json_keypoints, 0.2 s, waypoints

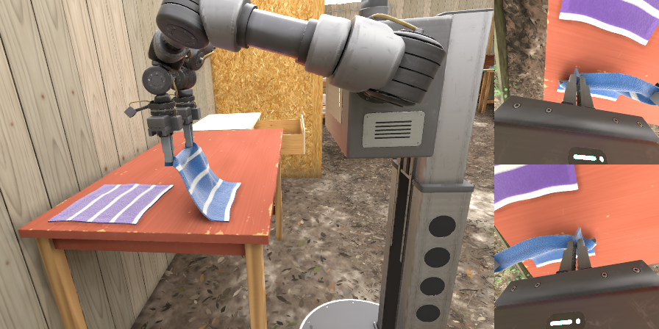R 579 -141 972, 0 -1 -100, -2 -100 1, 6. L 583 37 975, 0 0 -100, -2 -100 0, 4. Base. Camera 264 809 1207, 12 -94 -32, -99 -11 -6
{"right": {"points": [578.8, -139.4, 1091.6, 578.8, -127.8, 971.5, 578.2, -153.4, 971.7]}, "left": {"points": [583.1, 36.8, 1095.0, 582.9, 25.4, 974.9, 583.4, 49.4, 975.0]}, "base": [0.0, 0.0, 0.000]}

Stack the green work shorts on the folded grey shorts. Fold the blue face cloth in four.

{"right": {"points": [572.6, -142.7, 1128.9, 573.2, -129.7, 1008.8, 571.5, -156.8, 1008.9]}, "left": {"points": [577.1, 35.3, 1132.1, 576.8, 24.6, 1012.1, 577.2, 45.7, 1012.1]}, "base": [0.1, 0.0, -0.001]}
